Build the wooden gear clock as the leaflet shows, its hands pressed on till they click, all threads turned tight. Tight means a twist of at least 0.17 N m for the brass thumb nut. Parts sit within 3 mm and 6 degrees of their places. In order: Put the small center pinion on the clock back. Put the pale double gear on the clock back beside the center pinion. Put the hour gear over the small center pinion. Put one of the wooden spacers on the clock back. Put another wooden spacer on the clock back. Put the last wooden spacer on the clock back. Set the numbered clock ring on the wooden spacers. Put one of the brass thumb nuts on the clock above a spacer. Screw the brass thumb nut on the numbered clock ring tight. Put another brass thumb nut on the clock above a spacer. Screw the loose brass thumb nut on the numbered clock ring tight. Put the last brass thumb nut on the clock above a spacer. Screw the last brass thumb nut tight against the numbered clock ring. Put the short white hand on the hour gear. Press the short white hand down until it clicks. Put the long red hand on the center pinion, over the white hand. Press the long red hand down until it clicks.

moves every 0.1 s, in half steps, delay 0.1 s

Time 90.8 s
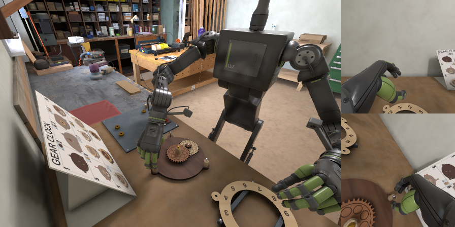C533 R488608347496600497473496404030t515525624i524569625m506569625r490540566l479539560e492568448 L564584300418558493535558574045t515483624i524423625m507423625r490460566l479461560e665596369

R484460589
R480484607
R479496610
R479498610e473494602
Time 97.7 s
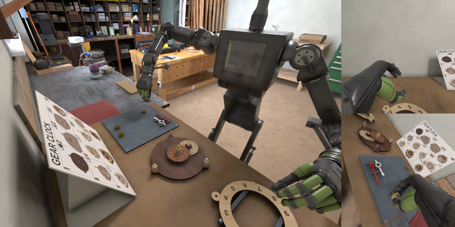C533 R473605447500600500474500403010t515533624i524559626m507558625r490542556l479541551e496530538 L564584301419558493535558574045t515483624i524423625m507423625r490460566l479461560e665596369

R551494405
R553498404
R554496405e461586427
R555496407e465578412
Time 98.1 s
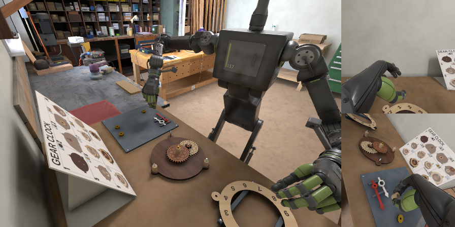C533 R483605426500600500474500403010t515533624i524559626m507558625r490542556l478542551e488549526 L564584301419558493535558574045t515483624i524423625m507423625r490460566l479461560e665596369

R555498407
R555498407
R554498405
R552498409
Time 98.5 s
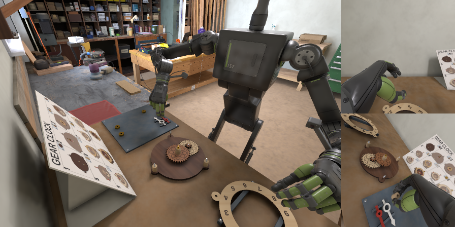C533 R495604405501600500474500403010t515533624i524559626m507558625r490542556l478542551e483564503 L564584300419558493535558574045t515483624i524423625m507423625r490460566l479461560e665596369

R548498417
R538504437
R524516465
R510518487
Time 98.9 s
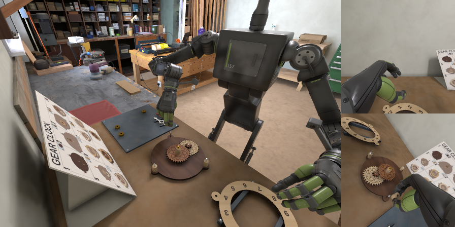C533 R503606391500600500474500403010t515533624i524559626m507558625r490542556l478542551e484571486 L564584300419558493535558574045t515483624i524423625m507423625r490460566l479461560e665596369

hold
R500500503
hold
hold
hold
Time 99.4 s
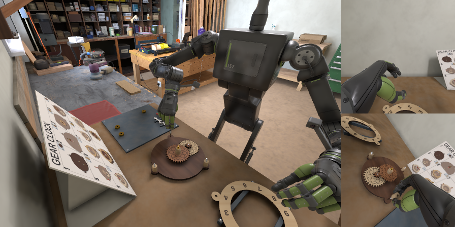C533 R503608391500600500474500403010t515533624i524559626m507558625r490542556l478542551e484572486 L564584300419558493535558574045t515483624i524423625m507423625r490460566l479461560e665596369

hold
R500498503
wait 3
R500502503497500500500
R498508501
R497508502496500498500
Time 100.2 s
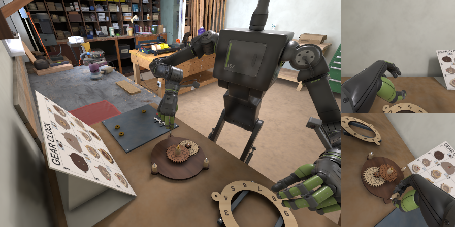C533 R503608391501600499474499403010t515533624i524559626m507558625r490542556l478542551e484572487 L564584300419558493535558574045t515483624i524423625m507423625r490460566l479461560e665596369

R498508501496500498500
hold
hold
hold
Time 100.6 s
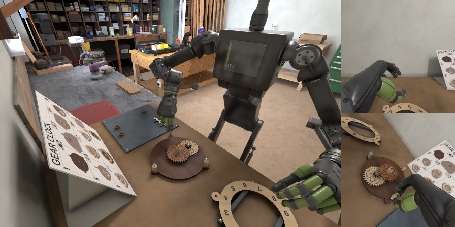C533 R502610391501600497474498403010t515533624i524559626m507558625r490542556l478542551e485573488 L564584300419558493535558574045t515483624i524423625m507423625r490460566l479461560e665596369

R501498502497500502500
R502500503492500506500
R502502503492502506500
R502504503
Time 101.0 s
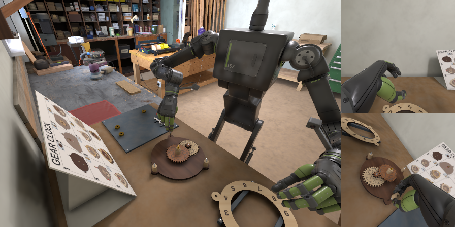C533 R503610391498600493474493404010t515533624i524559626m507558625r490542556l478542551e485574490 L564584300419558493535558574045t515483624i524423625m507423625r490460566l479461560e665596369

R501502502498500501500
R501504502
R500506503
R500508503
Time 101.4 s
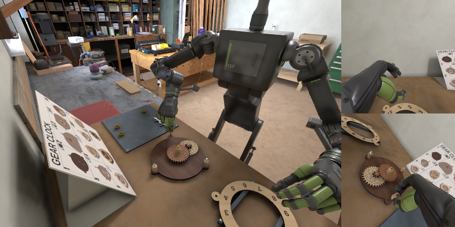C533 R503611391498600493474492404010t515533624i524559626m507558625r490542556l478542551e486574490 L564584300419558493535558574045t515483624i524423625m507423625r490460566l479461560e665596369

R501508502
R501508502
R501508502
R501510502
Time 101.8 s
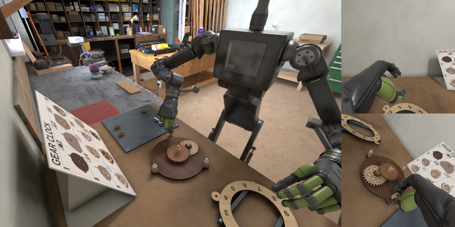C533 R503614391498600493474493404010t515533624i524559626m507558625r490542556l478542551e486575490 L564584300419558493535558574045t515483624i524423625m507423625r490460566l479461560e665596369

R501510502
R501508502
R501508502
R501510502
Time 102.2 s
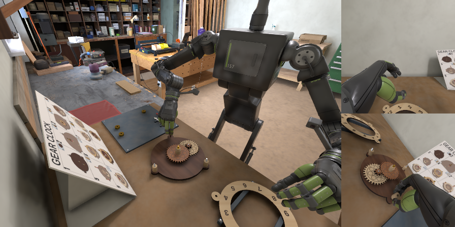C533 R503616391498600493474493404010t515533624i524559626m507558625r490542556l478542551e487576491 L564584300419558493535558574045t515483624i524423625m507423625r490460566l479461560e665596369

R501510502
R501508502
R501508502
R501508502
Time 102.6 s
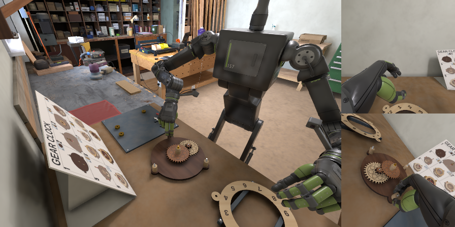C533 R503618391498600493474493404010t515533624i524559626m507558625r490542556l478542551e487577491 L564584300419558493535558574045t515483624i524423625m507423625r490460566l479461560e665596369

R501508502
R500506503
R500504503
hold
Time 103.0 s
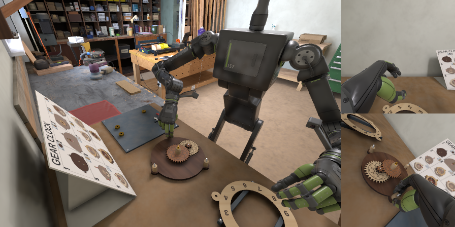C533 R503620391498600493474493404010t515533624i524559626m507558625r490542556l478542551e488578491 L564584300419558493535558574045t515483624i524423625m507423625r490460566l479461560e665596369

hold
R501498502t500506498i499496498m500498499
Rt500502500i500499500m500499500
Rt500499500i500501500m500501500
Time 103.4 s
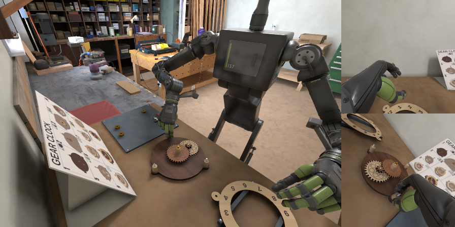C533 R503620391498600493474493404011t515533624i524559626m507558625r490542556l478542551e488578491 L564584300419558493535558574045t515483624i524423625m507423625r490460566l479461560e665596369

Rt500497500i500503500m500503500
Rt500495500i500505500m500505500
Rt501492500i500509500m500509500r500500503l500498504
Rt501495500i500507500r500499504l500499503
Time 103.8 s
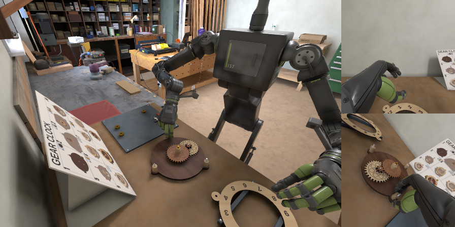C533 R503620391498600493474493404022t515527624i524565626m507564625r490542557l478541552e488578491 L564584300419558493535558574045t515483624i524423625m507423625r490460566l479461560e665596369

Rt500498500r500498507l501498505
Rr500500504l500500503
Rr500500504l500500503
Ri500499500l500500502
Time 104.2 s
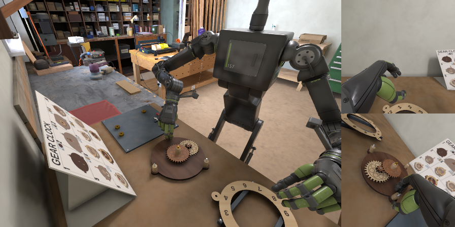C533 R503620391498600493474493404029t515525624i524569626m507569625r490541563l478540556e488578491 L564584300419558493535558574045t515483624i524423625m507423625r490460566l479461560e665596369

Rr500500502
Rr500500502l501500501
Rl501500501
Rr500499501
R500494503l500499501 L500496503i500501500
R500470503 L500484503500500493500
R500442503498502501500e485476494 L501472504501502484500
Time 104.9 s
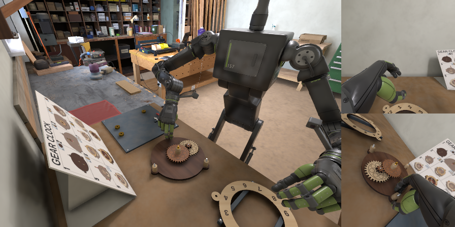C533 R503619391498600493474493404028t515525624i524568626m507569625r490540566l478539559e487577491 L564584301419558493535557574045t515483624i524423625m507423625r490460566l479461560e665596368

R500416503497502500500e480466490 L506464511501502474500
R495402504494502499500t500498500i500502500m500502501e480462493 L510464520503502468500
R480412510489508498500 L518472531503502463500
R461434519482514496500m500501500 L523482538503502463500
